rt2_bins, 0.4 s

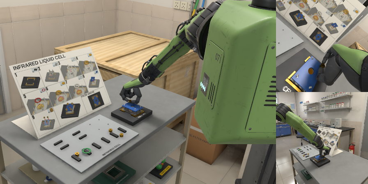R 199 -719 46, 0 0 -100, 84 -55 0, 7, tips 19 31 106, 18 63 107, 7 44 75, -10 40 66. Base. Camera 320 457 658, -12 -90 -42, -99 10 7

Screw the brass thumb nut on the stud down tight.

0 128 128 128 128 128 128 247 119 131 129 137 124 128 128 128 128 128 128 128 128 128 128
